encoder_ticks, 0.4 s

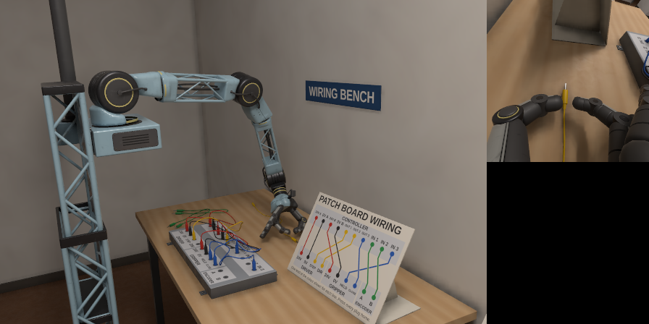R joints -7 89 12 71 114 -66 61, 703 -20 33, -13 -73 -67, -99 4 15, 15, tips 0 -21 158, 30 124 157, 0 18 160, -30 122 159. Torso joints 824. Base. Camera -149 -1488 765, 39 89 -24, 91 -41 -5
1971,3063,2189,2856,3349,1294,2747,15,0,-21,158,30,124,157,0,18,160,-30,122,159,824,0,0,2048

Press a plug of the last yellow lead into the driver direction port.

1976,3067,2185,2856,3341,1301,2744,16,0,-21,158,30,124,158,0,17,160,-30,125,157,824,0,0,2048
